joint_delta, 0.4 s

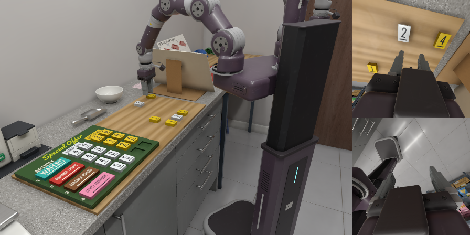R joints 82 -5 8 132 0 46 -82, 96 -431 1223, 0 0 -100, 0 -100 0, 94. L joints 19 42 31 73 0 35 12, 483 335 997, -1 -1 -100, 51 -86 0, 40. Torso joints 872. Base. Camera -715 901 1493, 76 -47 -44, -53 -85 -2

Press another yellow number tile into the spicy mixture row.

L418646419344508586576500 B500500500
